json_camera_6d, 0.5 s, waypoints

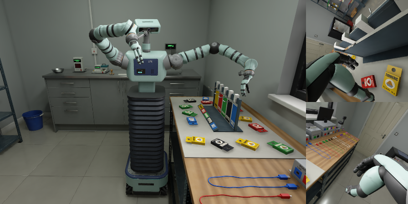R -58 -207 920, 34 90 28, -2 31 -95, 34, tips 12 16 104, 18 63 105, 3 63 105. L 627 -61 1215, 22 96 15, 73 -27 63, 71, tips 13 3 105, 18 -80 105, 3 -81 105. Base. Camera 538, 0 -94 -33
{"right": {"position": [-0.058, -0.207, 0.920], "rotation": [0.940, -0.319, -0.125, -0.023, 0.306, -0.952], "gripper": 0.034, "thumb": [0.012, 0.016, 0.104], "index": [0.018, 0.063, 0.105], "middle": [0.003, 0.063, 0.105]}, "left": {"position": [0.627, -0.061, 1.215], "rotation": [-0.649, 0.031, 0.760, 0.728, -0.267, 0.632], "gripper": 0.071, "thumb": [0.013, 0.003, 0.105], "index": [0.018, -0.080, 0.105], "middle": [0.003, -0.081, 0.105]}, "base": [0.000, 0.000, 0.000]}

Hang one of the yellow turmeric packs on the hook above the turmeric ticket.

{"right": {"position": [-0.058, -0.207, 0.920], "rotation": [0.939, -0.319, -0.125, -0.023, 0.305, -0.952], "gripper": 0.034, "thumb": [0.012, 0.016, 0.104], "index": [0.018, 0.062, 0.105], "middle": [0.003, 0.063, 0.105]}, "left": {"position": [0.658, 0.088, 1.237], "rotation": [-0.824, 0.321, 0.467, 0.386, -0.284, 0.877], "gripper": 0.071, "thumb": [0.013, 0.003, 0.105], "index": [0.018, -0.081, 0.105], "middle": [0.003, -0.081, 0.105]}, "base": [0.000, 0.000, 0.000]}
